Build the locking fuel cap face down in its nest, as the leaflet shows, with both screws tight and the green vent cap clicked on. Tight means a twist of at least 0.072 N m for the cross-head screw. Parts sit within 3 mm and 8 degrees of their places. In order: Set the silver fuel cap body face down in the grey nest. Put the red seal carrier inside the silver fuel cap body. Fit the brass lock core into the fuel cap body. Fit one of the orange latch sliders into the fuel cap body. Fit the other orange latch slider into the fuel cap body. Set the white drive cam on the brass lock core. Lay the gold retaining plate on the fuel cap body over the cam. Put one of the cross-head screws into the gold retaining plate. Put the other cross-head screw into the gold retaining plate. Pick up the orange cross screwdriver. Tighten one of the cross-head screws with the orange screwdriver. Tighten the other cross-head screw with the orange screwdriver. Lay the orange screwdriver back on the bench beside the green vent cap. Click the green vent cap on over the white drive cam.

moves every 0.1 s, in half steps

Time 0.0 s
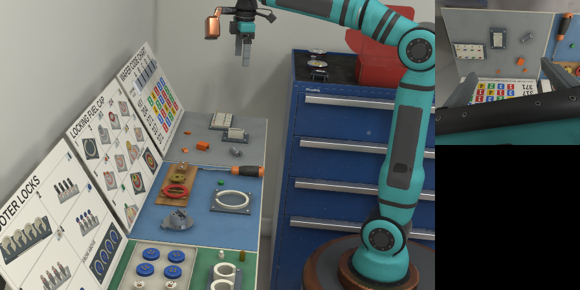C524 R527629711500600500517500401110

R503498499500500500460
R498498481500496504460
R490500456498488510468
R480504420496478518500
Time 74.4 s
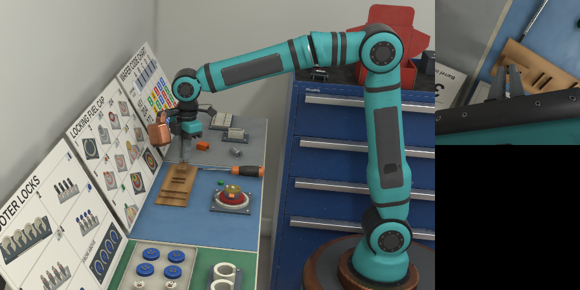C524 R485693658500600500561500421008

R532450464500510500500
R554450437500516500500
R570456416500522500500
R583466402500524500500
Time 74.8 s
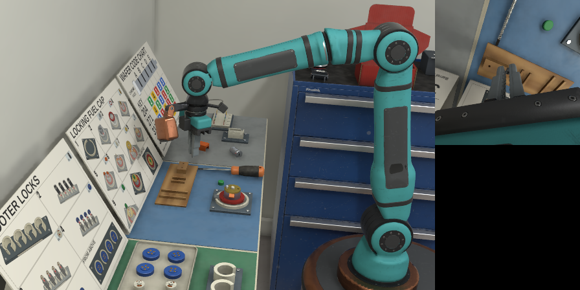C524 R493685649500600500555500416008

R587476397500526500500
R588486395498526499500
R588492395498526499500
R588500395498524499500
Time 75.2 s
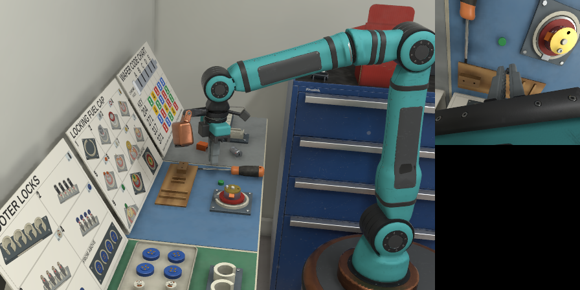C524 R509682630500600501539501408008

R587506397498524499500
R579510406498522499500
R569516417498518499500
R554518435498514499500
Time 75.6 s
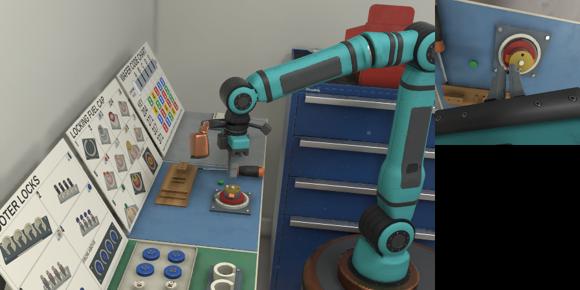C524 R522685614500600500528501404008

R543520450498510499500
R528514469498508499500
hold
hold
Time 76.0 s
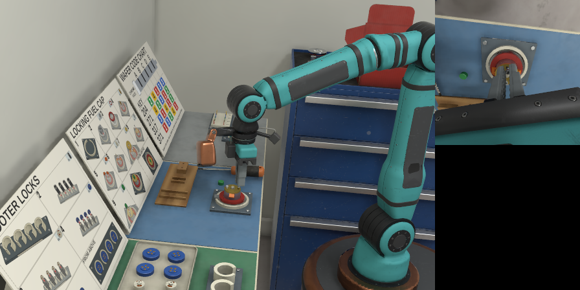C524 R526687609500600500524500403008

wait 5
R501498503
hold
hold
hold
R502500501501500503500
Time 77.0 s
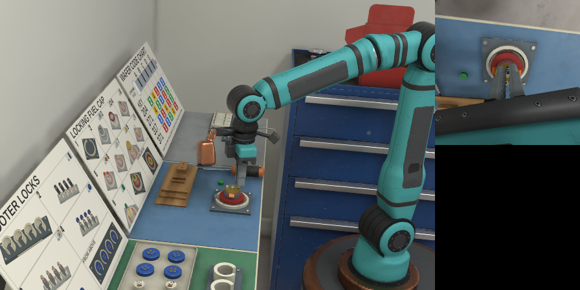C524 R526687609500600500524500403008

R502504501
R502508501
R502508501
R502506501
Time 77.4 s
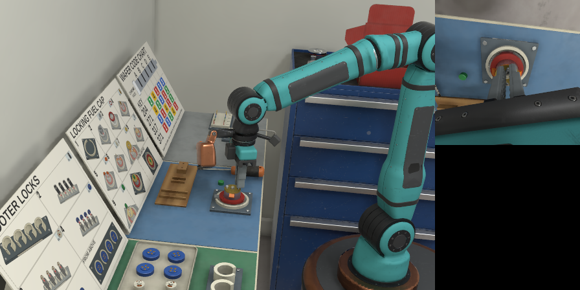C524 R526688609499600500524500403008

hold
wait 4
R502502501
R502506501
hold
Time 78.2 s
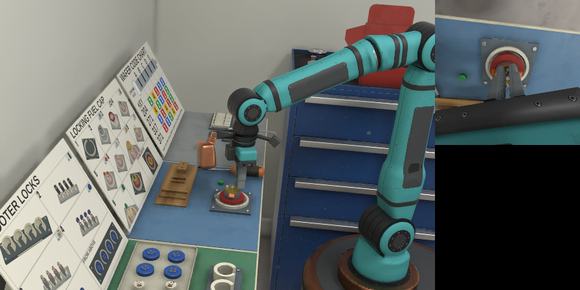C524 R526689609499600500524500403008

hold
hold
R502498501500500500510
R502498501500500500509
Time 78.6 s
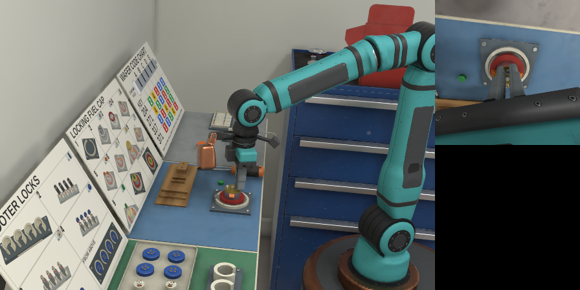C524 R526690609499600500524500403017

hold
hold
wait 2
R505480513497502507500
R511466529495506515500
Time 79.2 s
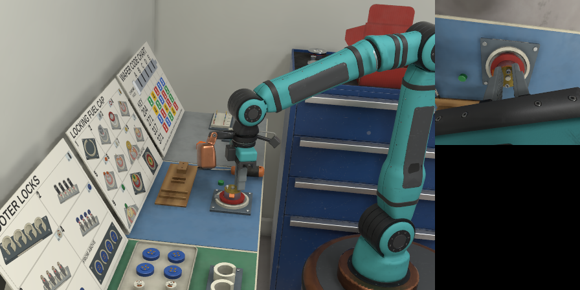C524 R526689610498600500523500403017

R518458550494512528500
R525464565495516535500
R529476575495518540500
R532482579494518541535
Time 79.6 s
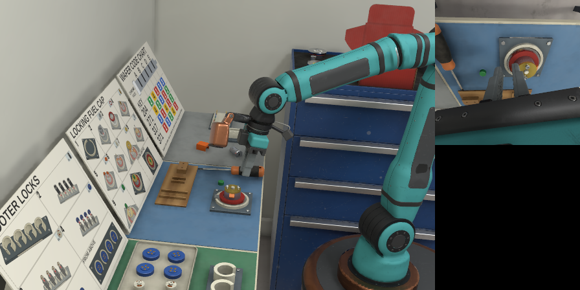C524 R530683621478598497514500401017

R531490581496518542500
R533494581498520543500
R532498583499520544500
R534502584499520544500
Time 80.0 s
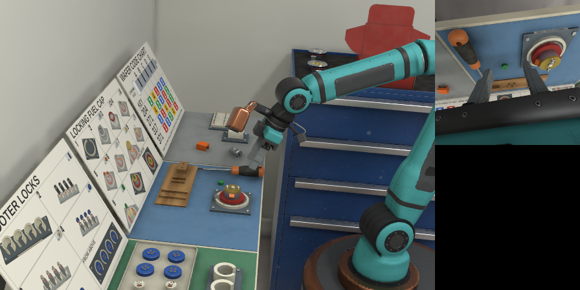C524 R535683633458591498504500400052

R533508586500518542500
R534514584503518541500
R532522579503516537500
R529526566503514532500
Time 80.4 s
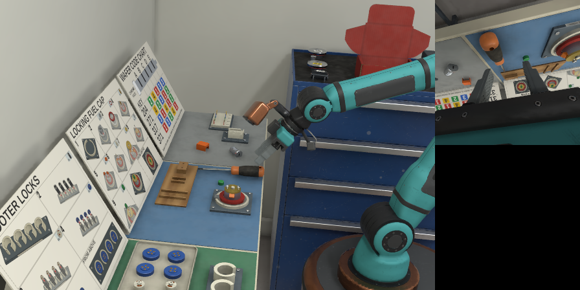C524 R540685647437578504494500400052

R517520543503510521500
hold
hold
R502500501
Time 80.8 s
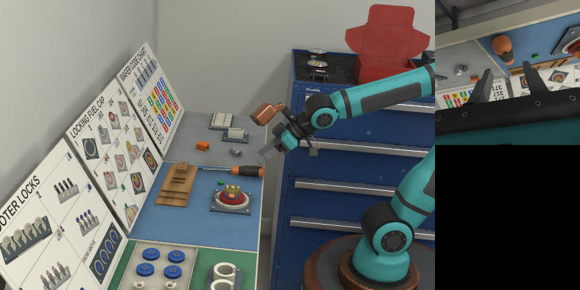C524 R542687652431572507490500401052

R502500501
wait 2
R499500502
hold
R499500502
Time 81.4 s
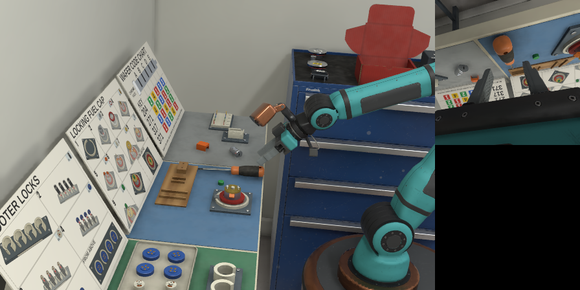C524 R542688652431572507490500401052

hold
hold
R495514502
R488530503
R483546503
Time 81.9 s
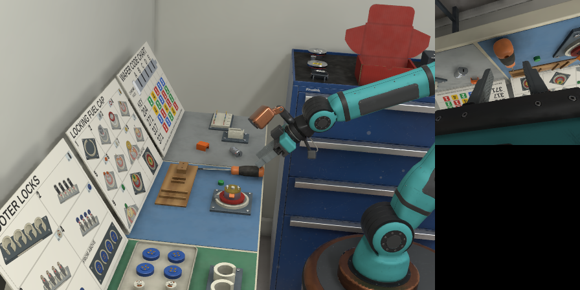C524 R541691653431572507490500401052

R481550502
R488548501
R493540501
R497524501
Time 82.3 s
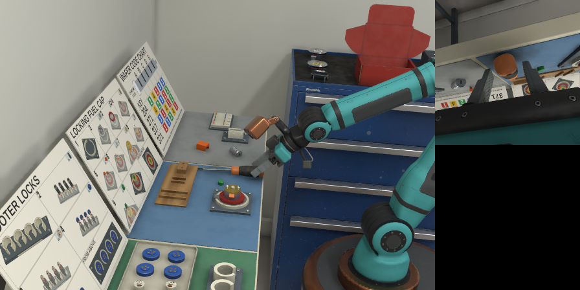C524 R538699653431572507490500401052

R500510500
hold
hold
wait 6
R502498501500500500460
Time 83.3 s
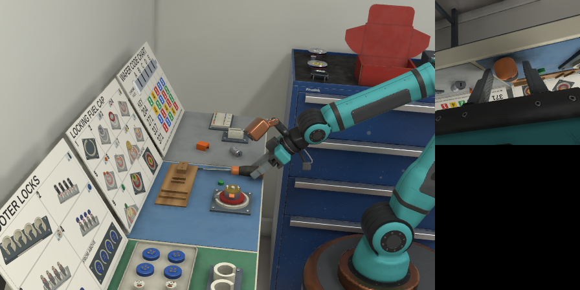C524 R538700653431572507490500401052

R502498501500500500460
R502498501500500500460
R500498500500500500467
hold
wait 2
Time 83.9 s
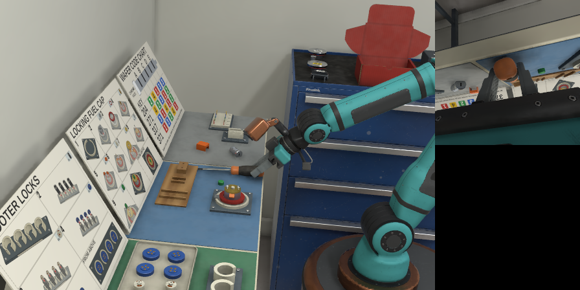C524 R538699653431572507490500401032

hold
R502470501498498499500
R503442503500494496500
R507418510499486488500
R508412515500478480500
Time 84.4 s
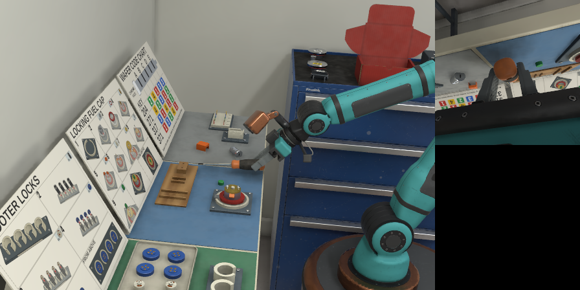C524 R539692653433574505493501400032

R506408520500468471500
R501398522502456461500
R494390523506446454500
R483388518511440448500
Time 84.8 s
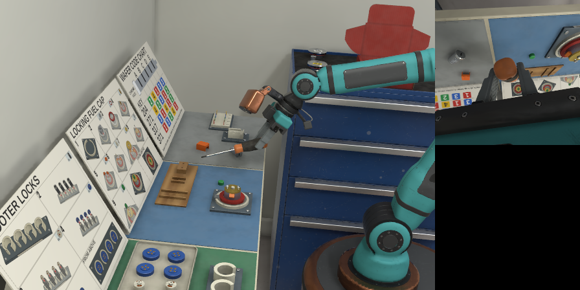C524 R539676657449586493516501401032

R473394512516436446500
R462404502521436446500
R452412489526436448500
R446420475532436451500
